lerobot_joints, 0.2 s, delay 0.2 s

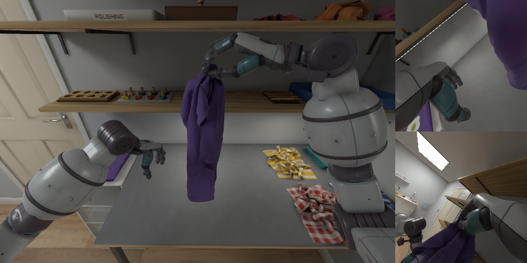R joints 68 29 -11 119 88 -66 -7, 615 -46 1426, 28 71 -65, 24 60 76, 0, tips 23 68 148, 31 87 154, 5 87 153. L joints 53 42 -31 119 44 -87 26, 662 184 1039, -1 0 -100, -95 32 1, 70, tips 21 -13 153, 30 -103 155, 6 -103 154. Torso joints 523. Base. Head 0 32. Camera 173 0 1520, 85 0 -52, 0 -100 0
{"right_j1.pos": 67.8, "right_j2.pos": 29.0, "right_j3.pos": -11.4, "right_j4.pos": 118.8, "right_j5.pos": 87.8, "right_j6.pos": -66.0, "right_j7.pos": -6.9, "right_grip.pos": 0, "right_thumb_x.pos": 23.3, "right_thumb_y.pos": 67.8, "right_thumb_z.pos": 148.2, "right_index_x.pos": 30.5, "right_index_y.pos": 86.8, "right_index_z.pos": 154.2, "right_middle_x.pos": 5.4, "right_middle_y.pos": 87.0, "right_middle_z.pos": 152.6, "left_j1.pos": 52.9, "left_j2.pos": 41.8, "left_j3.pos": -30.6, "left_j4.pos": 119.4, "left_j5.pos": 44.2, "left_j6.pos": -87.5, "left_j7.pos": 26.4, "left_grip.pos": 59, "left_thumb_x.pos": 21.2, "left_thumb_y.pos": -12.8, "left_thumb_z.pos": 153.1, "left_index_x.pos": 29.7, "left_index_y.pos": -103.2, "left_index_z.pos": 155.0, "left_middle_x.pos": 6.0, "left_middle_y.pos": -102.8, "left_middle_z.pos": 154.4, "t1.pos": 523.1, "forward.pos": 0.0, "left.pos": 0.0, "turn_left.pos": 0.0, "pan.pos": 0.0, "tilt.pos": 31.5}

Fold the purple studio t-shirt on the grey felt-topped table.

{"right_j1.pos": 72.0, "right_j2.pos": 25.9, "right_j3.pos": -9.4, "right_j4.pos": 118.2, "right_j5.pos": 86.8, "right_j6.pos": -63.6, "right_j7.pos": -3.5, "right_grip.pos": 0, "right_thumb_x.pos": 26.3, "right_thumb_y.pos": 89.3, "right_thumb_z.pos": 135.5, "right_index_x.pos": 29.2, "right_index_y.pos": 65.5, "right_index_z.pos": 147.6, "right_middle_x.pos": 5.8, "right_middle_y.pos": 80.3, "right_middle_z.pos": 150.5, "left_j1.pos": 52.7, "left_j2.pos": 41.8, "left_j3.pos": -30.7, "left_j4.pos": 119.3, "left_j5.pos": 44.2, "left_j6.pos": -87.4, "left_j7.pos": 26.4, "left_grip.pos": 59, "left_thumb_x.pos": 21.6, "left_thumb_y.pos": -12.8, "left_thumb_z.pos": 153.3, "left_index_x.pos": 29.7, "left_index_y.pos": -103.4, "left_index_z.pos": 155.0, "left_middle_x.pos": 6.0, "left_middle_y.pos": -103.0, "left_middle_z.pos": 154.5, "t1.pos": 523.7, "forward.pos": 0.0, "left.pos": 0.2, "turn_left.pos": 0.0, "pan.pos": -0.1, "tilt.pos": 31.5}
